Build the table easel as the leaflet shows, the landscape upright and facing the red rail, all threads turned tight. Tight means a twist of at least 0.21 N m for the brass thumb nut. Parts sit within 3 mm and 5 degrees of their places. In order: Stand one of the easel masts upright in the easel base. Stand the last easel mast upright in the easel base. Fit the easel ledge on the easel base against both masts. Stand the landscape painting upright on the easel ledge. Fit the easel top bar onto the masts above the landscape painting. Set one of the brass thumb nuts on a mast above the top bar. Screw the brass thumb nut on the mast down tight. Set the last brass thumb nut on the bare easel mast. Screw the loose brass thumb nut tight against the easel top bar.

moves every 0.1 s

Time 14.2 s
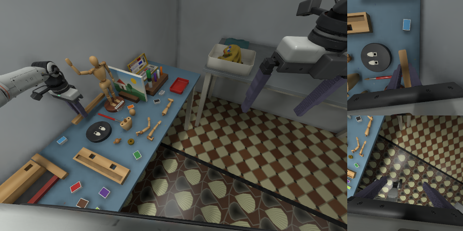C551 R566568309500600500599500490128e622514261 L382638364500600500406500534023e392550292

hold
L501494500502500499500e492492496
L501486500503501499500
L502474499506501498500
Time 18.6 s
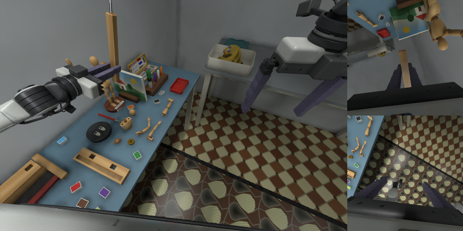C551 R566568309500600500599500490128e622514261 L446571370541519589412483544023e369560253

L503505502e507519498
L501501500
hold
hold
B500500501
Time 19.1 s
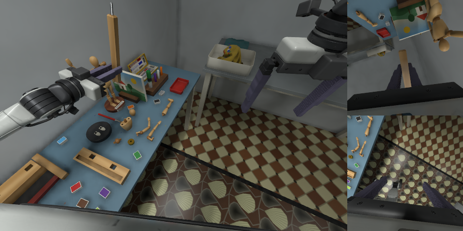C551 R566568309500600500599500490128e622514261 L446572370541518590412483544023e371565252

B499500508
L500500500 B498500518
B497500529
R499500500 L499500500 B495500540
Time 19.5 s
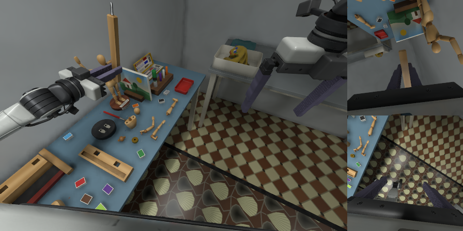C551 R566568309500600500599500490128e622514261 L446572370541518590412483544023e371565252

L499500500 B494500550
R499500500 L499500499 B494500558
L499500499 B493499564
B492499570
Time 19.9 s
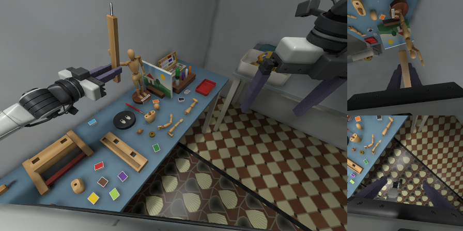C551 R565569309500600500599500490128e622514261 L446572370541518590412483544023e371565252

R500499500 B492499574
L499499500 B492500576
B492500576
B492499575
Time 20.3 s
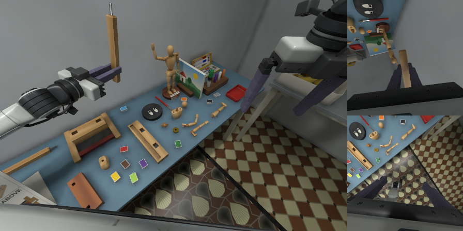C551 R565568309500600500599500490128e622513261 L446572370541518589412483544023e370565252

R500500499 B492499572
B492500567
B493500561
R500500500 L501500500 B494500554
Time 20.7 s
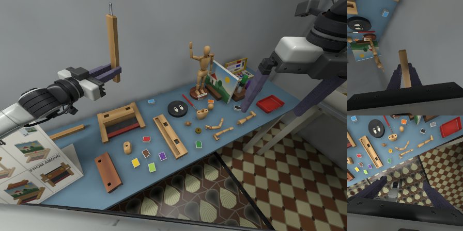C551 R565568309500600500599500490128e622513261 L446572370541518590412483544023e371565252

B495499545
B496499535
R501500500 B498500524
R501500500 L501499501 B499501513
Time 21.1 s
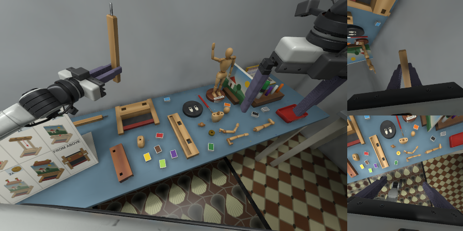C551 R565568309500600500599500490128e622514261 L446572370541518590412483544023e371565252

R501500500 L502500501
R501500499
hold
hold
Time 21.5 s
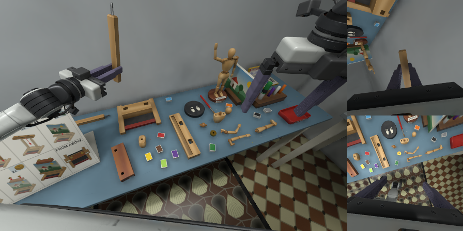C551 R566568309500600500599500490128e622514261 L447572370541518590412483544023e371565252

hold
Le502504499
Le505512497
Le509520496
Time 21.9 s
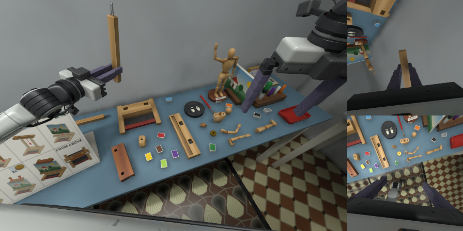C551 R566568309500600500599500490128e622514261 L447572370541518590412483544023e372568252

Le511523496
Le513524496
Le516525496
Le518526496
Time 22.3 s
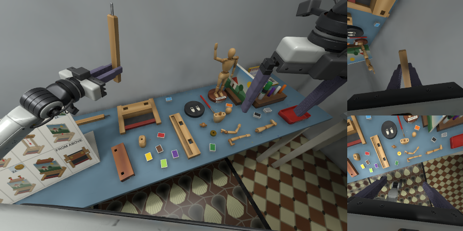C551 R566568309500600500599500490128e622514261 L447572370541518589412483544023e377578250

Le520527497
Le523528497
Le526528498
L500500500e529527499
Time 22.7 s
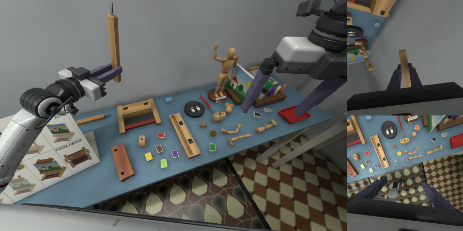C551 R566568309500600500599500490128e622514261 L447572370541518589412483544023e387590249

L501501500501500499500e525521499
L502502501502501498500e512510497
L503504502504503496500e500501495
L505505503506506494500e492495493
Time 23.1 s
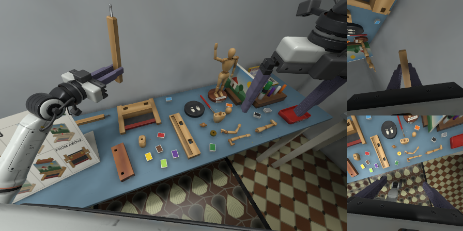C551 R566568309500600500599500490128e622514261 L447573371544513589412485545023e393595247

L506506504508506492500e486489494
L508506504510505491500
L508507504510504491500
L502511504510500490500e466459517
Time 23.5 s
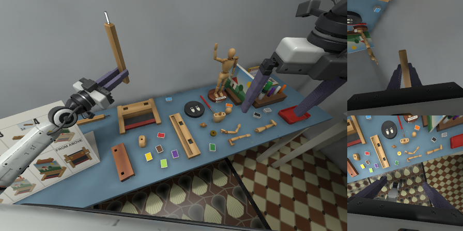C551 R566569309500600500599500490128e622514261 L451577373551492586414490550023e384586247

L497516502511496489500e485478515
L500516498511494489500e510510504
L504515496509491490500e526531496
L504516499507487491500
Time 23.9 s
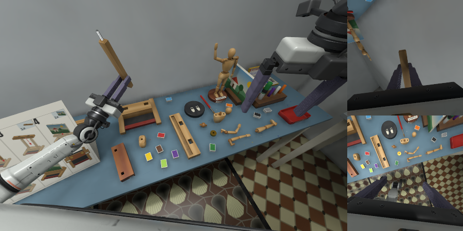C551 R566568309500600500599500490128e622514261 L451584372538472588408498539023e385587250

L503517503505484492500
L504518506502483493500
L504518509499483494500
L505518511497483496500
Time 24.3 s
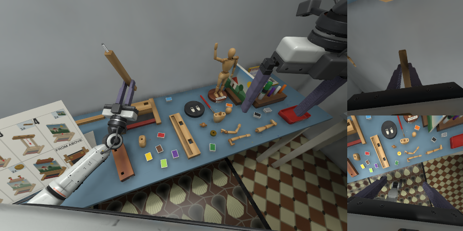C551 R566568309500600500599500490128e622514261 L453592375511468594401507514023e406603247

L505520512494483498500
L506521512492483499500
L507522511491484500500
L508524512489485500500
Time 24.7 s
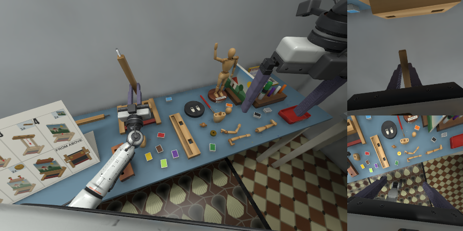C551 R566568309500600500599500490128e622514261 L456602381486480597401508487023e430610247

L509526513487487501500
L510528512487489502500
L509529511489491502500
L508527508492494502500e511494517
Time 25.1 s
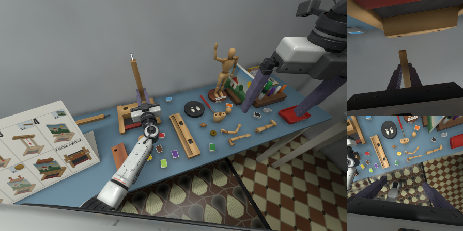C551 R566568309500600500599500490128e622514261 L460614386471496596404501471023e449609252

L505524506494497501500e501495515
L501517504
L501510501499500500500
L501505500
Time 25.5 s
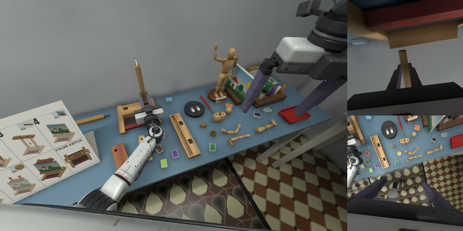C551 R566568309500600500599500490128e622514261 L461621387469500595405499469023e449607257

hold
hold
L500501500
L500503499
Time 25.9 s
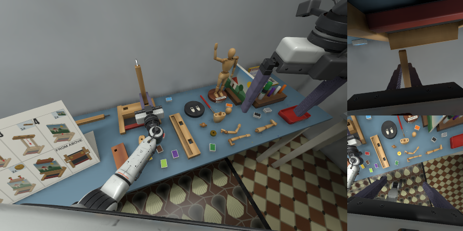C551 R566568309500600500599500490128e622514261 L461622387469500595405499469023e449607257

L500505499
L500507499500500499500
L501508500
L500509500
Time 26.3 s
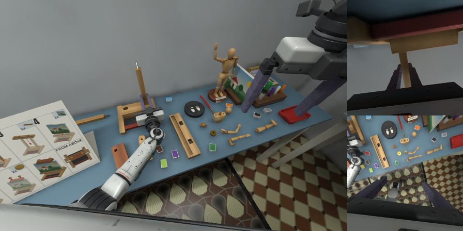C551 R566568309500600500599500490128e622514261 L461624387469499595405500469023e449607258

L500512500
L500513499
L500512499
L500512499
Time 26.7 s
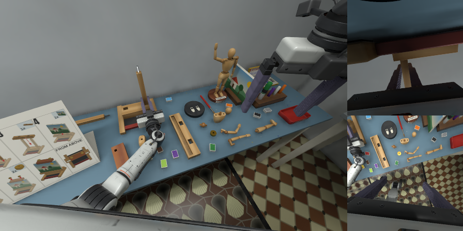C551 R566568309500600500599500490128e622514261 L461630387469499595405500469023e449606260

L500510499
L500507499
L500504499
hold
L500502499
hold
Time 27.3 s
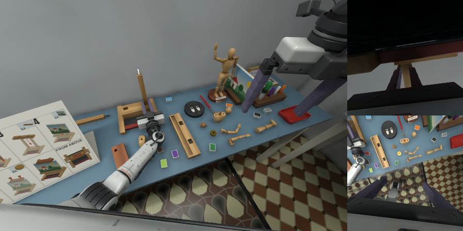C551 R566568309500600500599500490128e622514261 L461632387469499595405500469023e449606261

L500502499499500500517
hold
hold
hold
hold
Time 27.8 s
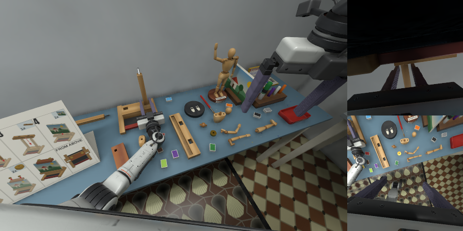C551 R566568309500600500599500490128e622514261 L461632387469500595405500469040e449606261

hold
hold
hold
L501500496
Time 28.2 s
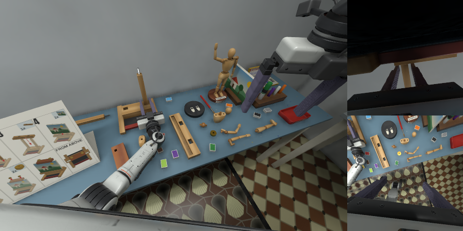C551 R566568309500600500599500490128e622514261 L461632387469500595405500469040e449606261

L503500491
L504500485
L504498481500499499524
L499498480498498497500
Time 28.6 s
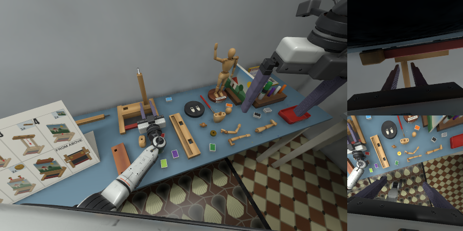C551 R566568309500600500599500490128e622514261 L463632380468502595405501468040e449608255

L493496482496496494500e495506481
L485494487495494491500e492504487
L478493491494493489500e494503490
L474492494492492488500e496502494
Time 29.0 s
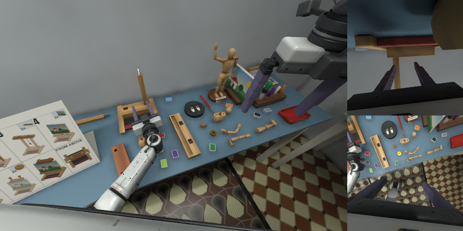C551 R566568309500600500599500490128e622514261 L455629374461515591409511459064e446610248

L472492495492490487500e495500500
L472495495492490487500e498499503
L471497495492489487500
L471500495493489488500
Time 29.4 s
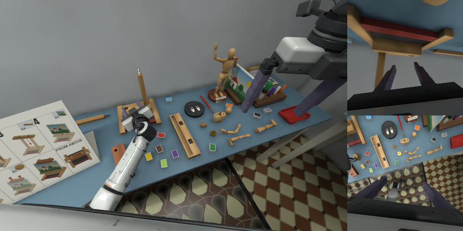C551 R566568309500600500599500490128e622514261 L443627372453535581420522444064e446610248

L470504494493488488500
L468507493493488488500e499498511
L468507493493488489500e497498513
L467507493493487490500
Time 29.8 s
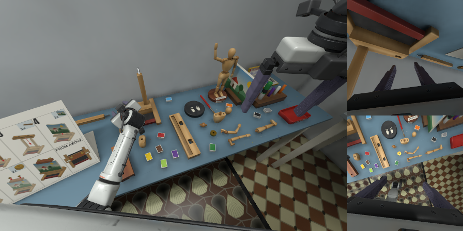C551 R566568309500600500599500490128e622514261 L430630370447550569434527430064e446609252

L468508493494486490500
L469508493494486490500
L469508492493486490500
L469507492493486491500
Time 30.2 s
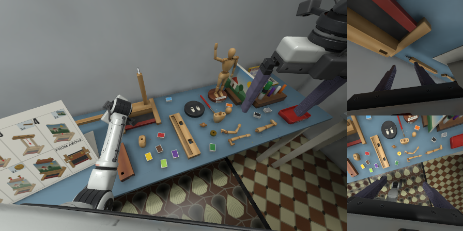C551 R566568309500600500599500490128e622514261 L414633366444567549458528414064e447607259

L469507492493486492500
L469507492493485492500
L469506492494484492500
L470506492494484493500
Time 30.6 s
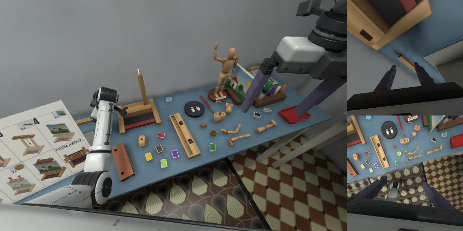C551 R566568309500600500599500490128e622514261 L400637363444578528483522404064e444602270

L470505492493485494500
L470503493493485494500
L472501493494484494500
L473498493494484495500
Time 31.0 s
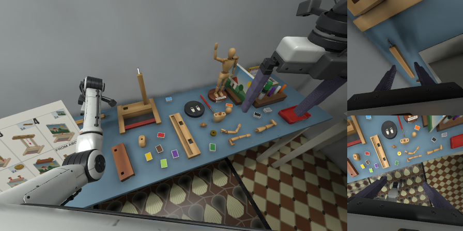C551 R566568309500600500599500490128e622514261 L387638360447585506508512401064e439594282

L474497494493484496500
L477499495493486497500
L480503495494488498500
L485507496496491498500
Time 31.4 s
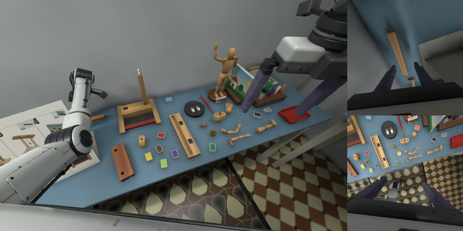C551 R566568309500600500599500490128e622514261 L378638358451586488527503404064e431582293

L491509498498494499500
L496509499499497500500
L498508500500499500500
L499505500
